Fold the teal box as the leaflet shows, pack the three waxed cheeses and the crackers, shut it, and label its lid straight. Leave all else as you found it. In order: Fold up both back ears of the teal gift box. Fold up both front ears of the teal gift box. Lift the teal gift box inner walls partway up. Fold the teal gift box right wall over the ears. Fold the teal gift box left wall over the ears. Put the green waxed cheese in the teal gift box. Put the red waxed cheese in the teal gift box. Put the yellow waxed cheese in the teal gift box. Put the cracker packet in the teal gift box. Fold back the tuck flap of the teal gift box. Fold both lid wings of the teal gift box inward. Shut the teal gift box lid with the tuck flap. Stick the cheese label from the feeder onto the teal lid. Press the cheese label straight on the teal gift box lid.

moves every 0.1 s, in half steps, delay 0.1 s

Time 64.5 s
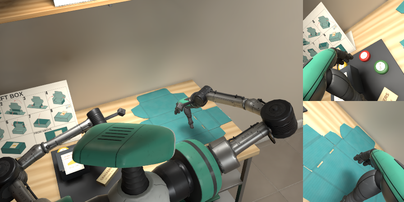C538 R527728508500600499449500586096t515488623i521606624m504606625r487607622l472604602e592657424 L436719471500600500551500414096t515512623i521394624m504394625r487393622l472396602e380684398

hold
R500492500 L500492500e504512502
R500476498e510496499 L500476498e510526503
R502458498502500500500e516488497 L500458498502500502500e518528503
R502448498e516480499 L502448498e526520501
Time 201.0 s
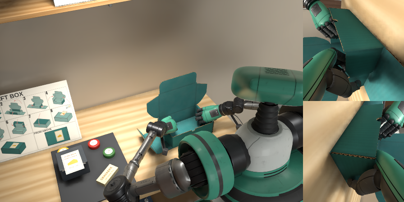C538 R554757538470571564409499459004t514538624i520557623m505557624r488558621l472559609e667706490 L506751515471574561409498458020t515472624i522436626m504437625r488437622l472436609e466713400

L471424474465500480500m500498500
L450448469465500480500
L428470466465502478500
L414482463465502474500
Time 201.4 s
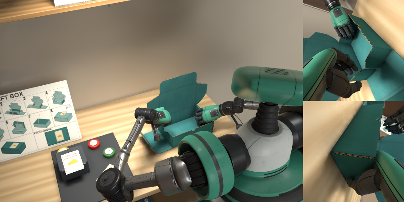C538 R554757538470571564409499459004t514538624i520557623m505558624r488558621l472559609e667706490 L499738508482589543409502458023t515472624i521433626m504434625r488434621l472431609e461704401

L410488463467502474500
L408492461469502474500
L410504463477502475500
L412524465489502475500
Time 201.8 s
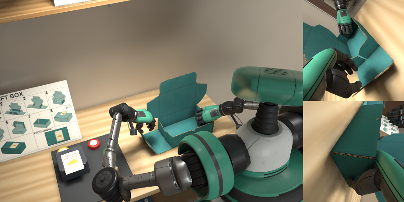C538 R554757538470571564409499459004t514538624i520557623m505558624r488558621l472559609e667706490 L482736499500597523409510459023t515472624i521433626m504434625r488434621l472431609e459700398

L429550472499500476500
L459570486508500472500
L494576504512500471500
L521568517514500467500
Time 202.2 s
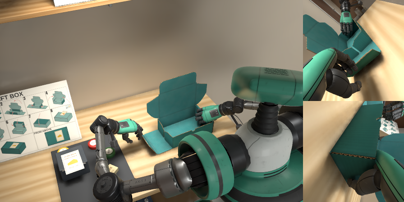C538 R554757538470571564409499459004t514538624i520557623m505558624r488558621l472559609e667706490 L471747494519595525413528460023t515472624i521433626m504434625r488434621l472431609e460702395

L541552526514500467500
L551540527514500467500
L553528527514500469500t500501500
L547518525514500473500
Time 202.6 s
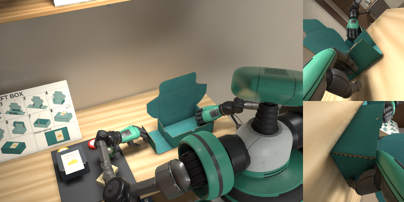C538 R554757538470571564409499459004t514538624i520557623m505558624r488558621l472559609e667706490 L480756498541585534422552464023t515472624i521433626m504434625r488434621l472431609e465713399

L541514520511500479500
L533508518507500484500
L531506518505500488500e509510511
L529504516i500494501e506506508
